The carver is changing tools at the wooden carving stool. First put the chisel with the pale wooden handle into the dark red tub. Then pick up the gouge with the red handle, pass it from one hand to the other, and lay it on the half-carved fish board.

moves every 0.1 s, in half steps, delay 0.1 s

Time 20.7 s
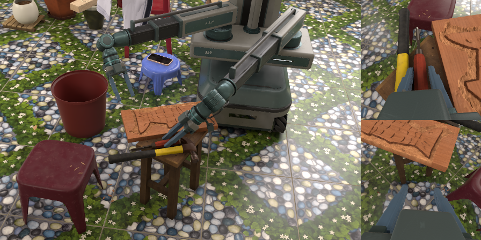C540 R462763594540571441417500444052e458718644 L504764528432572485478500598029e559718560

hold
R500496500
hold
L500496500500502500471
hold
hold
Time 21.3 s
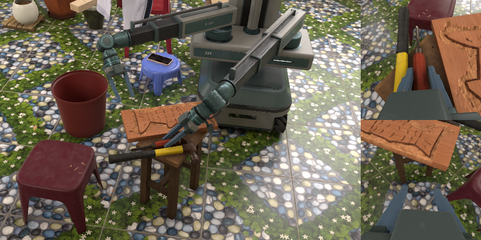C540 R462763594540571441417500444052e458719644 L504764528432572485479500598029e559719559

L503496501
hold
hold
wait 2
R501492502 L501492502
R501480502e500484500 L501480502e499484503
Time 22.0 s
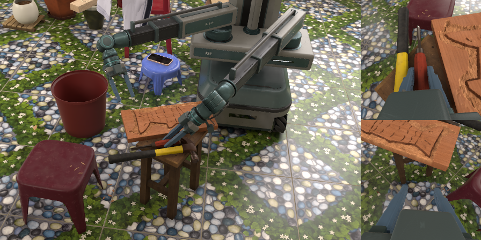C540 R462763594540571441417500444052e458719644 L504764528432572485479500598024e560719559

R500464500e500468500 L501462502e501468502
R500450500e498460501 L501450502e502460503
R501446502e499456503 L501446502e504456502
R501452502e500456500 L501450502e501456502
R500466500e502466499 L500464500e500466500
